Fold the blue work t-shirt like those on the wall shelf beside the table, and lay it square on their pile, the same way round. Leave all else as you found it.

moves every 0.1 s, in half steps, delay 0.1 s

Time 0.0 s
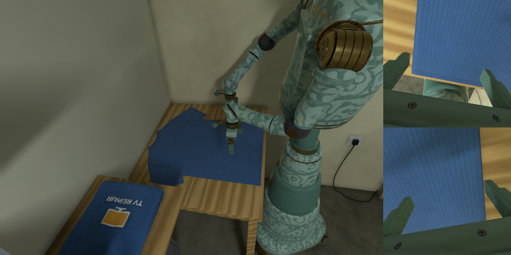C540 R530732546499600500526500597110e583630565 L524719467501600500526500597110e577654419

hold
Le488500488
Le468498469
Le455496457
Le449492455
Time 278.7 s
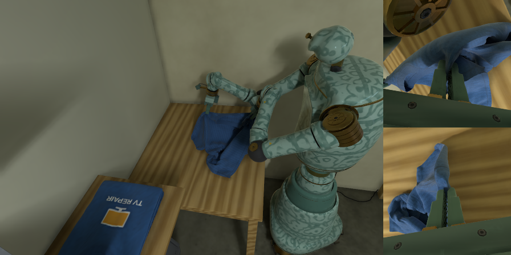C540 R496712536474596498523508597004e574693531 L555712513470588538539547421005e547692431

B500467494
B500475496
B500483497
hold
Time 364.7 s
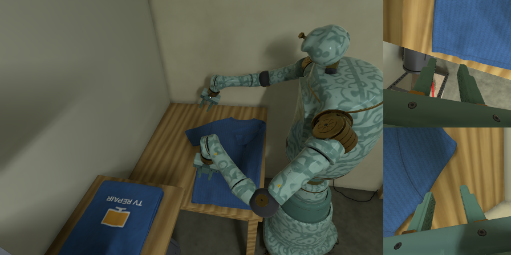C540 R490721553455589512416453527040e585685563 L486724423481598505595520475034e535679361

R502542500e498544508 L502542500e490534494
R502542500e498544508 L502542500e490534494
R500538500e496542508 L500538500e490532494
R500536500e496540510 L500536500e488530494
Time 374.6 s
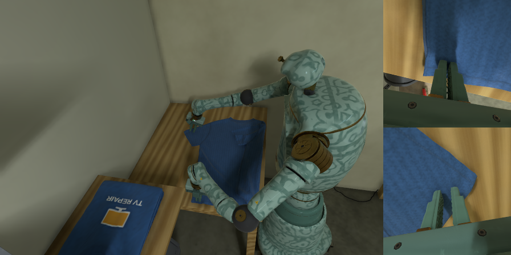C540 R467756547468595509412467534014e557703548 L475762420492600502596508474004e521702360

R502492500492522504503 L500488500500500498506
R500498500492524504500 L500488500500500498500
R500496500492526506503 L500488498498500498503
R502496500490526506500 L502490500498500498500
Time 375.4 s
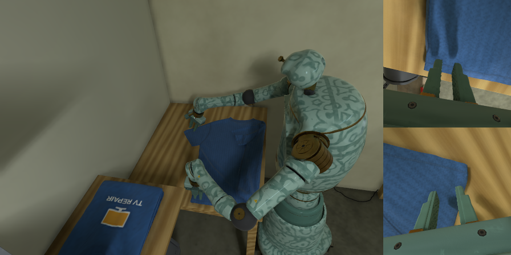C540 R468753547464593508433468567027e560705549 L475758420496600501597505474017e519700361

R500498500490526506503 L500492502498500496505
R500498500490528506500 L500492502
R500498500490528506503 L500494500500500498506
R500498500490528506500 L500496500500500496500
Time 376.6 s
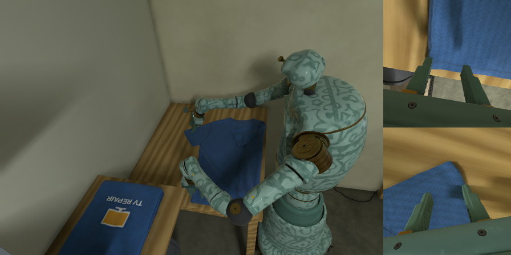C540 R467753547457590511487482598046e563710547 L474755421504600499597496474045e516697365

R498504500488524504500 L500506500
R498508500490522504500 L500508500
R496510500490522504500 L500510500
R494512500490522504500 L502512500
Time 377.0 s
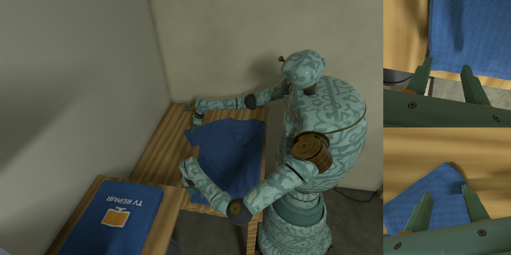C540 R466753547456589512505489599046e563711546 L474756421504600499597496474045e516698365

R494512500490522506500 L502512500
R494512502492520504500 L500512500
R496512500492518504500 L500510500
R496506500 L500506500
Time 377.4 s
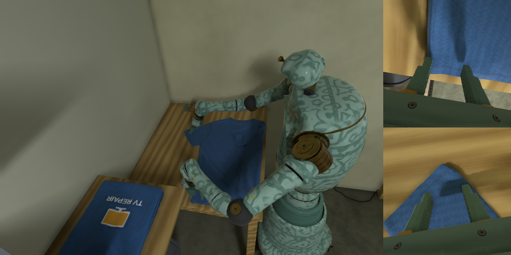C540 R465756547456589512521497598046e562712544 L474759421504600499597496474045e517699365

R500502500498504502500
R500498500
hold
hold
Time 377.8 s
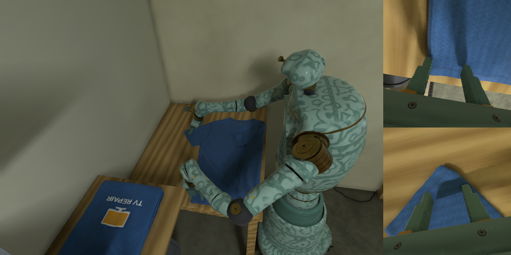C540 R464757547455588512526500596046e562712543 L473760421504600499597496474045e517700366

R500500500 L502502500
R500502500 L502504500
R498504500 L502506500
R498504500 L500506498
R498504500 L500504498
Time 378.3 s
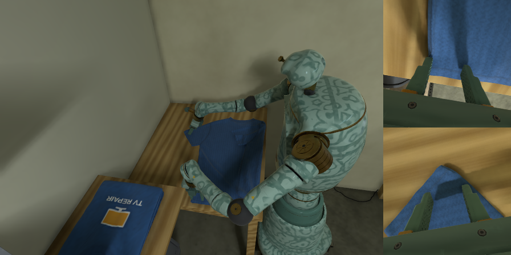C540 R464758547455588512526500597046e561712543 L474761421504600499597496474045e517700366

R498504500 L500504500
R498504502 L502504500
R498504502 L502506500
R500504500 L502506500
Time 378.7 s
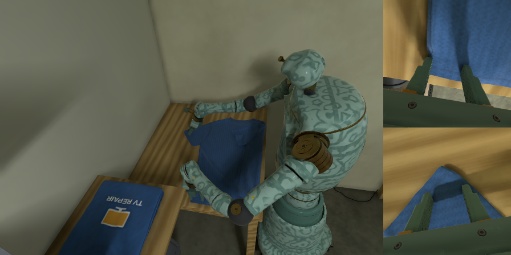C540 R463759548455588512526500597046e561712542 L474762421504600499597496474045e517701366

R500504500 L502506500
R498504500
R498504500 L500506500498500498500
R498506500
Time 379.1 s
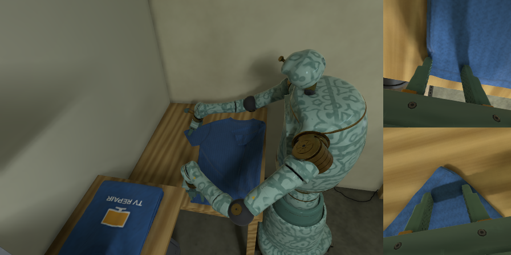C540 R463760548455588512526500597046e560712542 L474763421503600499597497474045e517701366

hold
hold
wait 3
R498506500
L502504498
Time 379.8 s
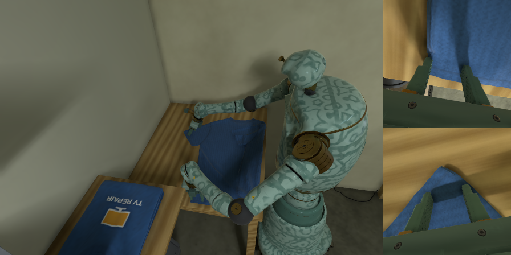C540 R463760548455588512526500597046e560711542 L474763421503600499597496474045e517701367

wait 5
L500506500
hold
R500508500
R500508500500500498496 L502506498500500498497
L504506498
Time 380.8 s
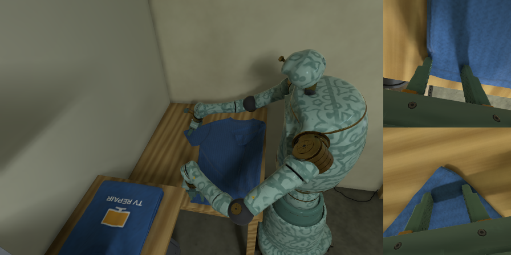C540 R462760548455588512526500597046e560711542 L474763421504600499597496474045e517701366

R500506500500500498496 L506506498500500498497
L506506498
R502508502500500500496 L506504498498500500495
L508506498
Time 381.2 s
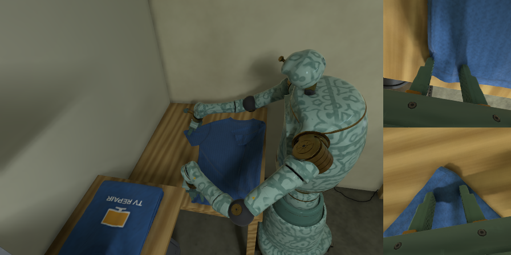C540 R462760548455589512526500597039e560711541 L474763421504600499597496474039e518701366

R502506500500500500497 L506506498500500498497
L506506498
R500508500500500498496 L506506498500500498496
L508506498
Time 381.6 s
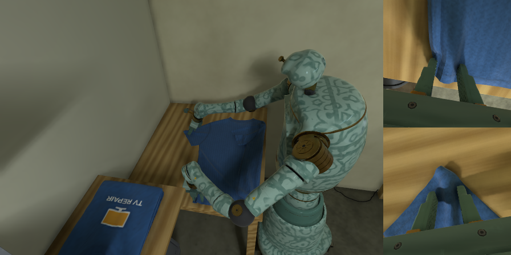C540 R462760548455588512526500597032e560711542 L475763421503600499597497474032e518701365

R502508500500500498496 L508506498498500498496
L508506498
R502508500500500500496 L506506498498500498497
L506506498
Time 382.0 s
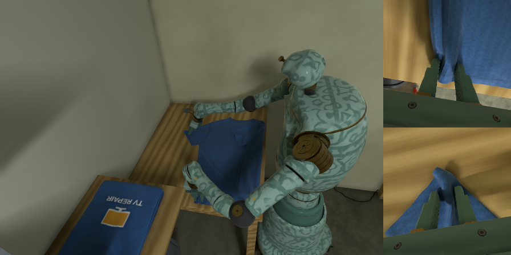C540 R462760548455588512526500597025e560711541 L476763420503600499597496474024e518701364

R500508500500500498496 L506506498500500498496
L508506498
R502508500500500498496 L508506498500500500496
L508506498
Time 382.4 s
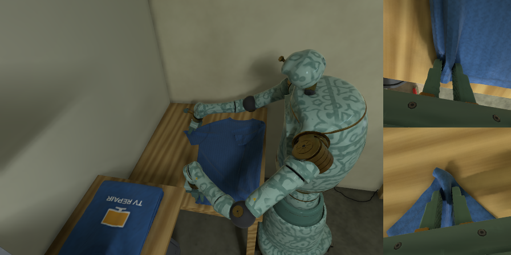C540 R462760548455588512526500597014e560711541 L477763420504600499597496475014e519701364

R502508502500500500493 L508506498498500498493
R502508500500500500493 L508506498498500498493
L506506498
hold
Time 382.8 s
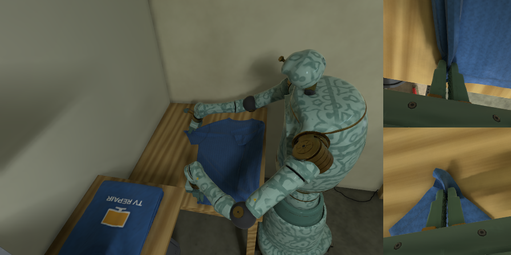C540 R462760548455588512526500597005e560711542 L478763420503600499597497475005e519701363

L504506498
hold
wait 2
R504490500 L504502498
R508472500 L504496498500502500500
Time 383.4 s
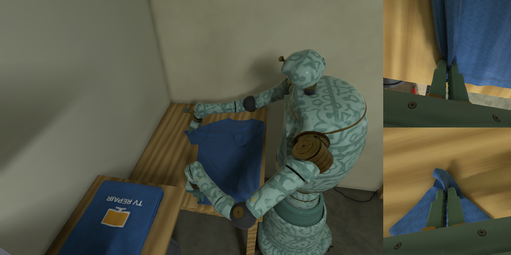C540 R462760548454588512526500597005e560711542 L478763420503600499597496475005e519701363

R512458498 L504490498
R516454496 L504486498502500502500
R518452496500500502500 L504484500
R518452496 L504484500500500502500
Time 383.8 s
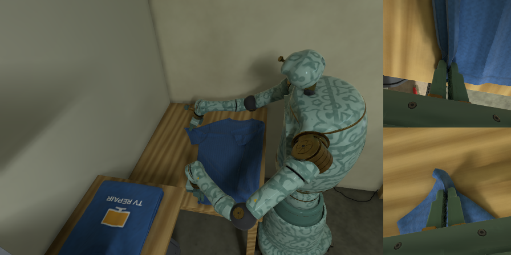C540 R465753547455588512526500597005e562712544 L479761420503600499597497474005e519700362

R522454496 L504484498500500502500
R524454494502500502500 L504486498500500502495
R530454492 L504486498502500502500
R534454493500500502500 L506486498502500504500
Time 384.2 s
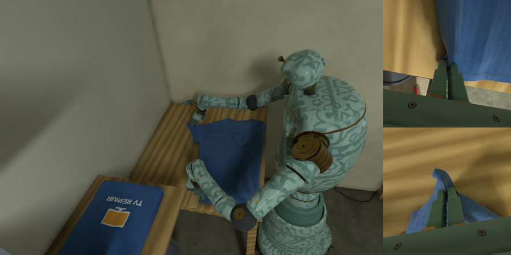C540 R469743546453588513526500597005e565713546 L479758419501600500597499474004e519699360

R538458493500500502500 L508486498502500504500
R542460493500500502500 L508486498502500504500
R542464493500500502500 L510486498502500506500
R542468491500500502500 L510488498500500506500
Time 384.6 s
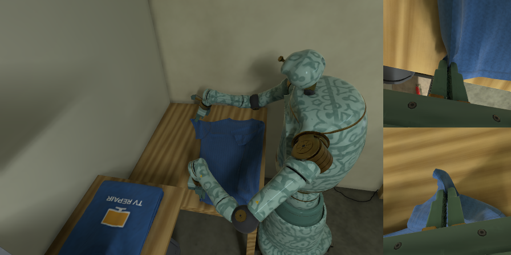C540 R477734545452587513526500597005e570715550 L480755419498600501597502474004e520698357

R544470491502500502500 L512488496500500506500
R544474491502500502500 L512490498502502504500
R544478491500500502500 L512490498502500504500
R542480491500500502500 L512490496502500504500
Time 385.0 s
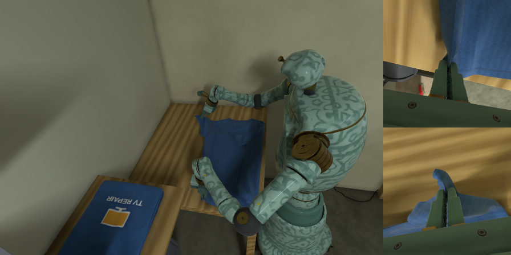C540 R486727543450585514526499597005e575716552 L483752419494600502596506474004e521697355

R542482491500500502500 L512492496500500504500
R538486491500500502500 L510494498500500504500
R524492494 L506496498
hold
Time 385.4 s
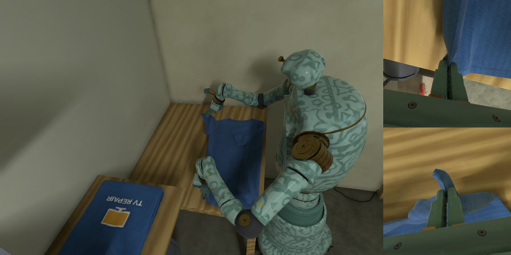C540 R495724541448584514526500597005e580718555 L485751418491600502596509474004e522696352

hold
hold
hold
L500498500
L496498502 B498500500
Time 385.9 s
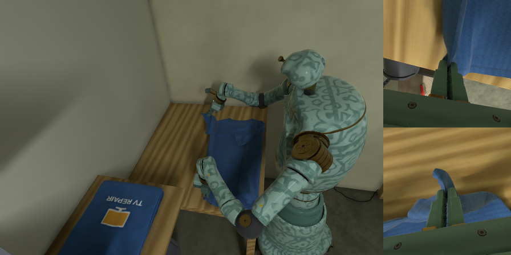C540 R496724541448584514526500597005e581718555 L485751418491600502596509474004e522696352

L492498502 B496500500
L490498504 B494500500
L486498504 B492500500
L482500504 B490500500
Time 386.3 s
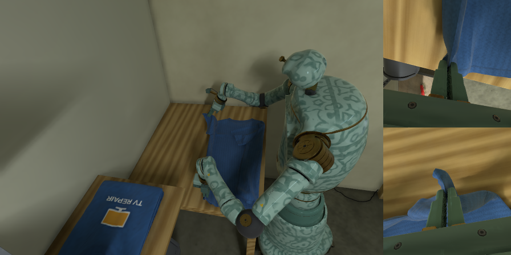C540 R497724540448584514526500597005e582718555 L485751418491600502596509474004e523696353

L480500506502500502500 B489500500
L478498508 B488500500
L474498508 B486500500
L472498508 B485500500
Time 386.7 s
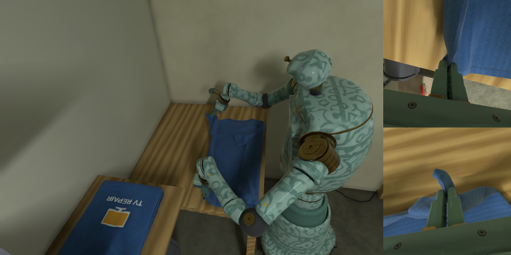C540 R501724539448584514526500597005e586718554 L485751418491600503596510474004e526697354

L472498508 B484500500
L470498508 B484500500
L470498508 B484500500
L468498507 B484500500
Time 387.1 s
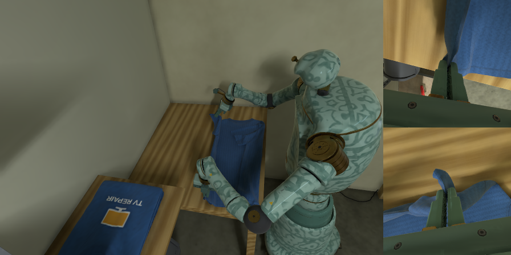C540 R509723537448584514526500597005e594718551 L485751418491600503596510474004e531697357

L470498510 B483500500
L472498508 B484500500
L474498508 B485500500
L472500508 B486500500
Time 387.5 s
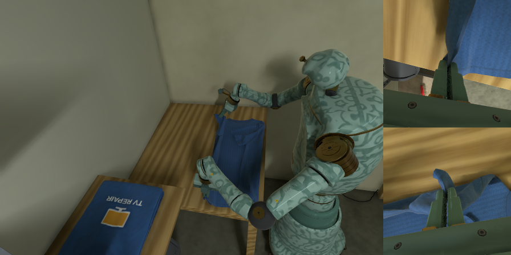C540 R514723536448584514526500597005e599718550 L485751418491600503596510474004e534696360

L476500508 B488500500
L480498504 B489500500
L482498504 B490500500
L486498504 B492500500
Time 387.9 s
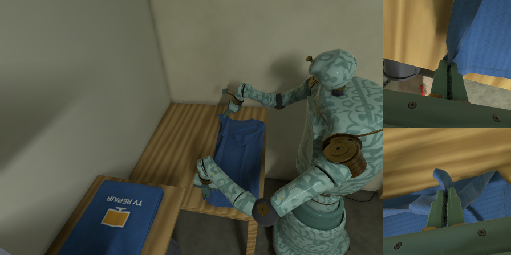C540 R520724534448584514526500597005e605718549 L485751418491600503596510474004e538696362

L490498502 B495500500
L494498502 B497500500
hold
hold
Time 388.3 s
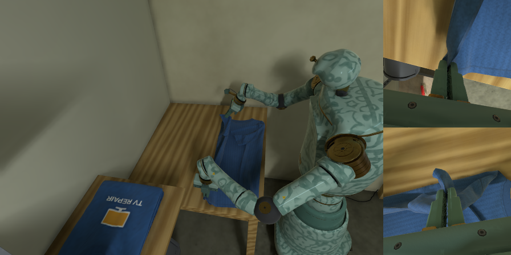C540 R522724534448584514526500597005e607718548 L485751418491600503596510474004e539696364

hold
L500500500
hold
hold
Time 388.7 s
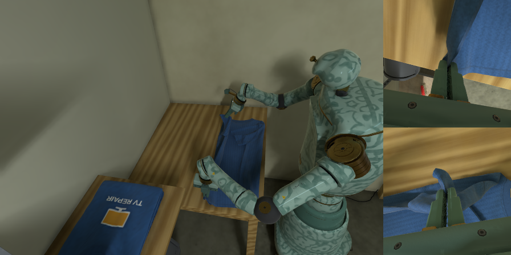C540 R522724534448584514526500597005e607718548 L485751418491600503596510474004e540696364

hold
hold
hold
R512506498 L506500498500500502500
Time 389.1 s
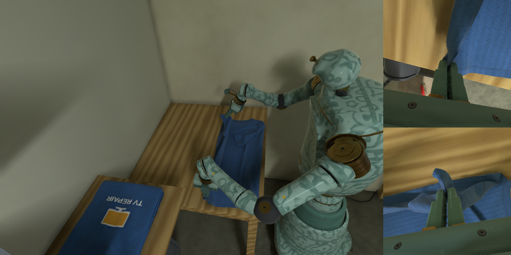C540 R522724534448584514526500597005e607718548 L485751418491600503596510474004e539696364

R522514496500500502500 L510500498
R530518494502500504500 L514500498500500504500
R530520492502500504500 L514500498502500504500
R530522494500500504500 L514504496502500504500
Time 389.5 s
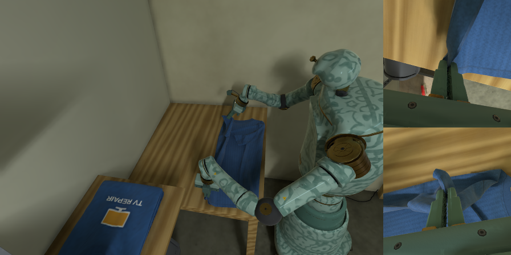C540 R526726533447584514526500597005e612720549 L487751418489599503596511474004e540696362

R530524494500500504500 L512504496502500504500
R532526495 L514504498500500504500
R532526495502500504500 L512504498500500504500
R530528494 L512506496500500504500
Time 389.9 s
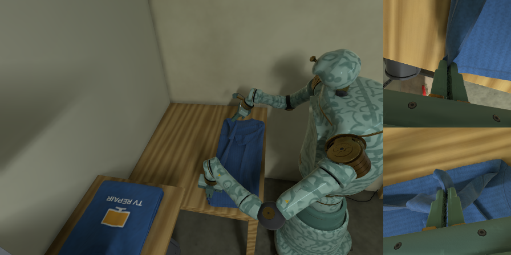C540 R532731532445582515526500597005e620722549 L489752417486599504596515474004e542697359

R530530494500500502500 L512506496502500506500
R530530494500500502500 L512506496
R530530494 L510506498502500504500
R528532494502500502500 L510508498500500504500
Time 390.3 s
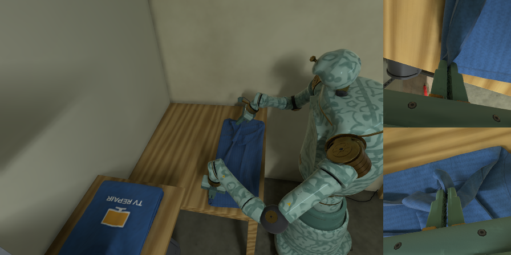C540 R538738531443581515526500597005e630724550 L492753417483598505595518475004e544699356

R526532494 L510510498500500504500
R526530494500500502500 L508510498502500504500
R526530494 L508510496502500504500
R524532494500500502500 L508510496502500504500
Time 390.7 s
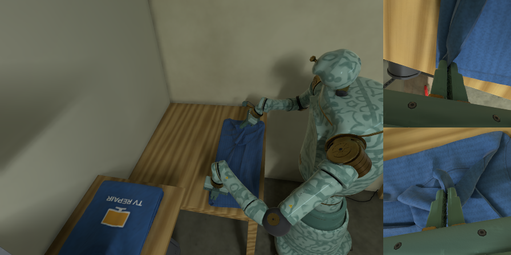C540 R544745529442580516526500597005e638725550 L493755416480598505594521475004e545700354

R522530496 L506510498500500504500
R520528496500500502500 L506512500500500504500
R516526496 L506510500
R510516498
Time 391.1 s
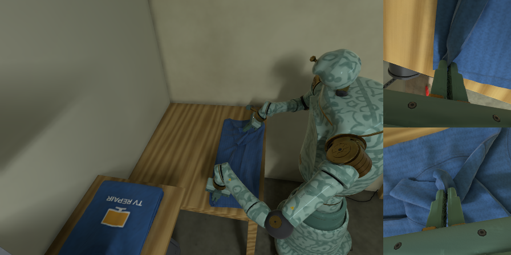C540 R548751529441579516526500597005e645725549 L495758416477597506594523475004e547701353

hold
L500500500
hold
hold
R502498500500500500505 L500498500500500500510
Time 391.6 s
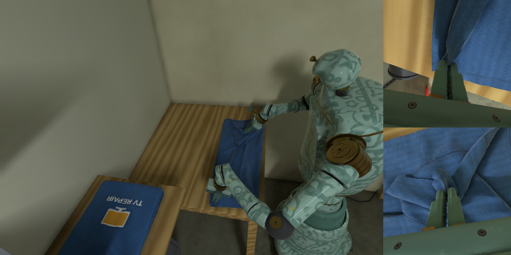C540 R549753528441579516526500597005e647725549 L495758416477597506594524475004e547702352

L500498500500500500505
hold
hold
hold
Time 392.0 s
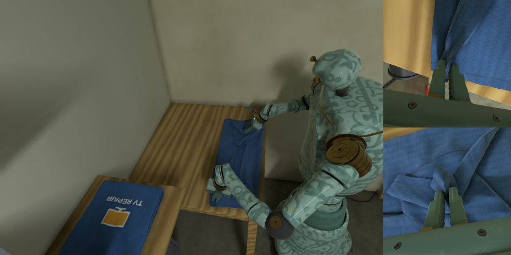C540 R550753528441579516526500597009e647725549 L495758416477597506594524475007e547702353

hold
hold
hold
hold
hold
hold
L502500500
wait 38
R500500500500500500508 L500498500500500500509
hold
hold
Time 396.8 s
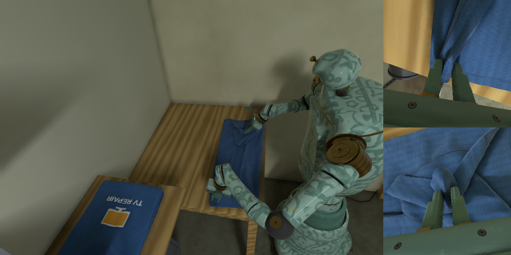C540 R550753528441579516526500597017e647725549 L495758416477597506594524475016e547702352

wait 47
R500500498500500500509 L500500500500500502508
hold
hold
R502498500
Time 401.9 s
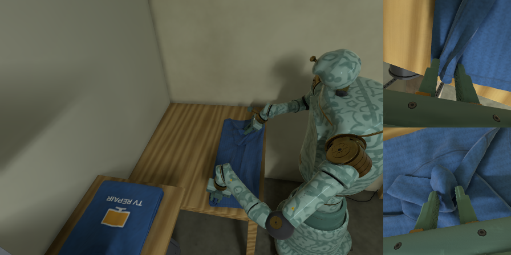C540 R549753528441579516526500597026e647725549 L495758416476597506594524475024e547702352

hold
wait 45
L504500498
L514500496
R500498500 L522500494
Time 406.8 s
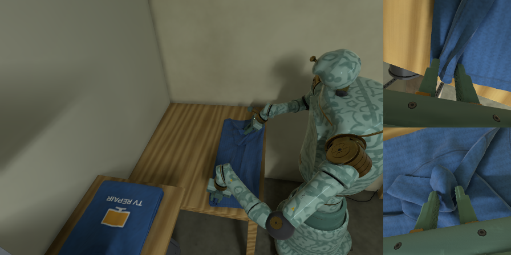C540 R550753528441579516526500597026e647725549 L496758416476597506594524475024e548702352

R502488500 L526502492
R506480500 L528502490
R506476498 L528502492
R506476498 L528500492
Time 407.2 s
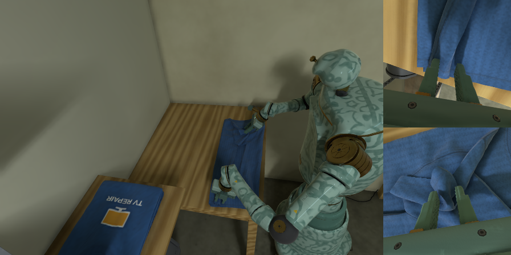C540 R550751528441579516526500597026e647725550 L501759414476597506594525475024e550702349

R506474498 L528502492
R506476498 L526502492
R506476498 L526500492
R504476500 L526500492
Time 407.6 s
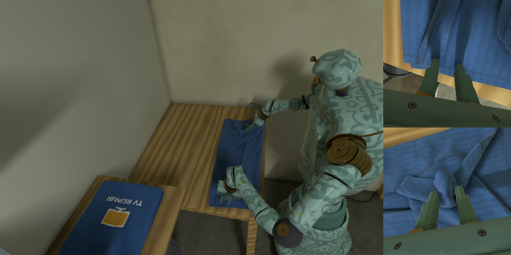C540 R551746528441579516526500597026e646724550 L507759413476597506594525475024e552702345

R496476502 L528502492
R486476504500500500497 L526498494
R482478504500500498500 L520480498
R482480506 L512464500
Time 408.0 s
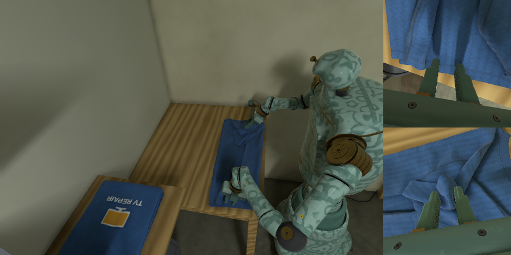C540 R550741528441579516526500597023e643724551 L512759411476597506594525475024e554701342

R482478504500500498500 L510456502
R482478504 L512456504
R482478504500500498500 L510456504
R482478506500500498497 L510456502
